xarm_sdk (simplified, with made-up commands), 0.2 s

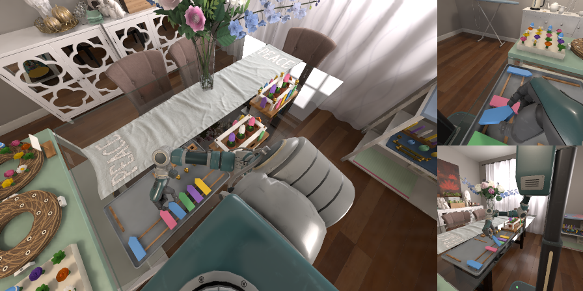R 309 27 88, -53 1 -85, 2 100 0, 16, tips 15 25 124, 15 69 126, 7 43 70, -10 40 62, -21 39 56. Base. Head -46 60. Camera 99 -50 755, 34 -36 -87, -72 -69 0
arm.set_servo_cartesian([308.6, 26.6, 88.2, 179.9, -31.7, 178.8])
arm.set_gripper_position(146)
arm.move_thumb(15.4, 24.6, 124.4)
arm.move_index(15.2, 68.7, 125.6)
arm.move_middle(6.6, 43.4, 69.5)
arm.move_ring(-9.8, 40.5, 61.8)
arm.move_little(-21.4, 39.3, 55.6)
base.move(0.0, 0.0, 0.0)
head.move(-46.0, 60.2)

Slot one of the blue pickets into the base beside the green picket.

arm.set_servo_cartesian([304.2, 5.4, 127.0, 179.9, -31.8, 178.8])
arm.set_gripper_position(15)
arm.move_thumb(16.1, 38.4, 121.4)
arm.move_index(17.1, 54.7, 122.6)
arm.move_middle(6.6, 43.5, 66.5)
arm.move_ring(-9.9, 40.9, 59.7)
arm.move_little(-20.3, 40.3, 54.5)
